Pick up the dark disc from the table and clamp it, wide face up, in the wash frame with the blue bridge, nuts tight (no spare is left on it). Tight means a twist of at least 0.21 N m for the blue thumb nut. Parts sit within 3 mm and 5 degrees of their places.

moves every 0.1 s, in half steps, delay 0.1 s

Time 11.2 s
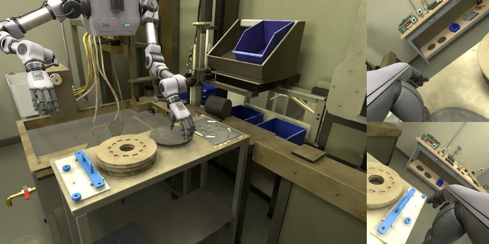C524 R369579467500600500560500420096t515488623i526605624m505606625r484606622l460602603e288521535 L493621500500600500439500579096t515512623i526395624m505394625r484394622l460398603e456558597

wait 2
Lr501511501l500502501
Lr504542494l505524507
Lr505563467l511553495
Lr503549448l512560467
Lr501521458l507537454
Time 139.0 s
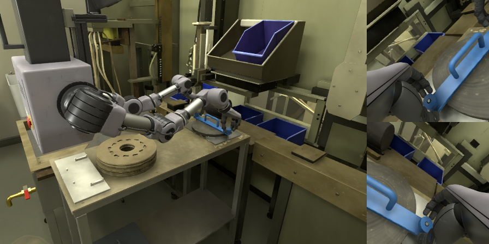C524 R557629525500600500577500563035t515522624i523572626m505572625r489540566l473538559e478600460 L519628576500600499412500452035t515479624i523428625m505428625r489460566l473463559e436598516

R500498500500442500500 L503500499503440499500
R500498500502470501500 L502498501503468499500
L499500502
hold
R500500500500500500500t500502500i500496500m500497500 Lt500497500i500503500m500503500
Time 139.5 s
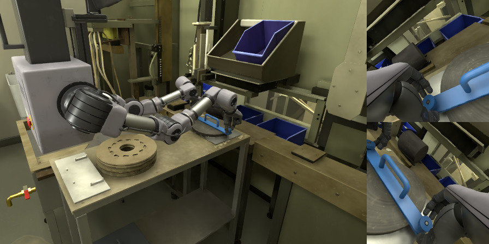C524 R557628525500600500552500585035t515522624i523572626m505572625r489540566l473538559e483598458 L519628576501600500433501426035t515479624i523428625m505428625r489460566l473463559e438597513

Rt500504500i499494499m500495500 Lt500496500i500505500m500505500
Ri499494499 Lt500496500i500505500m500505500
Rt500503500i500495500m500495500 Lt500497500i500505500m500505500
Rt500503500i500501500m500495500 Lt500497500i500505500m500505500
Rt500498500m500495500 Lt500502500i500505500m500501500
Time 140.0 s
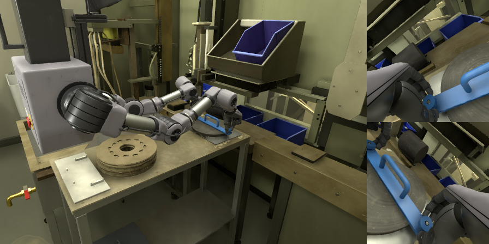C524 R557628525500600500552500585026t515525624i522566625m505566625r489540566l473538559e483598458 L519628576501600500433501426025t515475624i522434625m505434626r489460566l473463559e438597513

Rt501505499i500496499m500498499 Lt500495499i500503499m500503499
R500500500500502500500t502517496i499490498m500494497r500500497l500500498 L498502499499504502500t501483495i499507497m500508496r500500498l500500498
R498500499500506500500t502519495m500493496 L498502499499508502500t502473491i499512495m500513494r500500497
R498500499500512500500t501520494i499491497m500492496r500500497l500500497 L500500500500510500500t502480494i499510497m500510496r500500497l500500497
R500500500500516500500t502520494i499489497m500491496r500500497 L500500500500514500500r500500497
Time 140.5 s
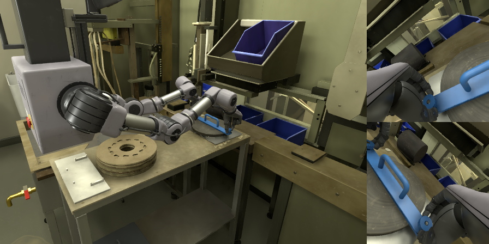C524 R557628525500600500555500584022t515527624i522565625m505564625r489540563l473538558e482599458 L519628576500600500430500428021t516472623i522436625m505436625r489460563l473462557e438597513

R500500500500520500500t502520494l500500498 L497500501500520500500t502478493i499511497m500511496r500500497l500500498
R500500500500524500500t503521494r500500497l500500498 L499500502500524500500t501475491i499513496m500512495r500500497l500500498
R500500500500526500500t504522493m500490496r500501497l500500498 L499500502500528500500t500472490i499515495m500513494r500499497l500500498
R502500501500528500500t505524492i499487496m500489496l500501498 L499500502500528500500r500499497l500499498
R502500501498528499500t506527490i499486495m500487494r500501497l500501498 L499500502500528500500l500499498
